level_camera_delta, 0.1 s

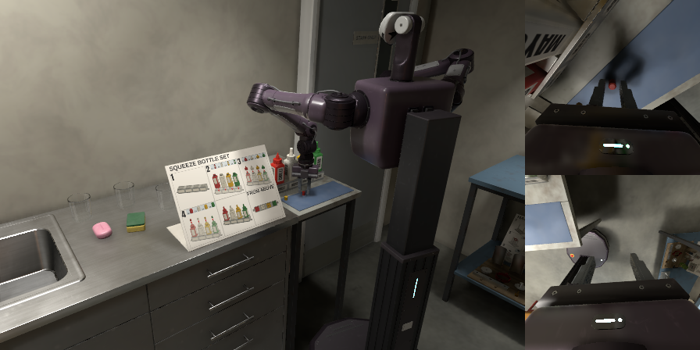R 550 544 1687, 0 100 0, 79 0 61, 64. L 194 726 1524, 0 100 0, 98 0 -20, 26. Base. Camera 751, 1 39 92, 100 -1 0

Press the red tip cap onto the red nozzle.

R500500500 L500505500500500500500 B500500500
